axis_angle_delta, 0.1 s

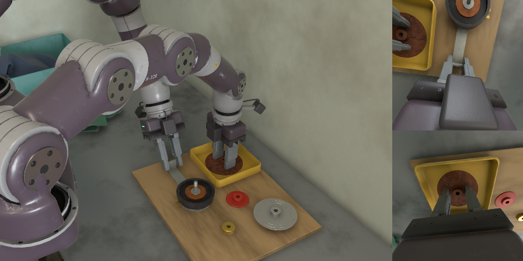R 551 31 31, 0 0 -100, 8 -100 0, 38. L 426 76 35, -2 -47 -88, -100 2 1, 26. Base. Camera 17 -720 786, 42 69 -59, 86 -51 1

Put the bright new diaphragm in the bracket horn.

right position: 0.0 0.0 0.6; rotation: 0.91 -0.42 -0.06 0.1
left position: 0.0 0.0 0.0; rotation: 0.15 0.91 0.38 0.2; gripper: 0.0
base: 0.0 0.0 0.0
